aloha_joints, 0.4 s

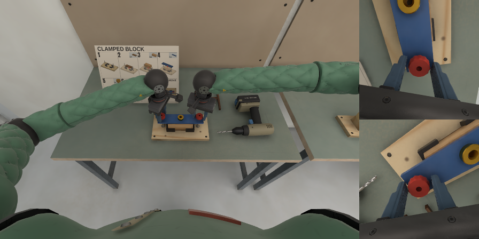R joints 76 41 -100 120 -110 80 -78, 598 -92 883, 0 0 -100, 34 94 0, 41. L joints 47 38 -66 120 -121 101 140, 600 84 887, 0 0 -100, -93 37 0, 41. Torso joints 763. Base. Head 0 54. Camera 136 0 1512, 58 0 -82, 0 -100 0
[0.827, 0.655, -1.157, 2.099, -2.119, 1.766, 2.451, 0.37, 1.320, 0.717, -1.737, 2.103, -1.916, 1.388, -1.358, 0.37, 0.763, 0.000, 0.000, 0.000, 0.001, 0.948]

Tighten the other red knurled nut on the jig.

[0.846, 0.659, -1.182, 2.100, -2.118, 1.756, 2.335, 0.19, 1.314, 0.718, -1.730, 2.102, -1.916, 1.390, -1.235, 0.19, 0.764, 0.000, 0.000, 0.000, 0.002, 0.947]
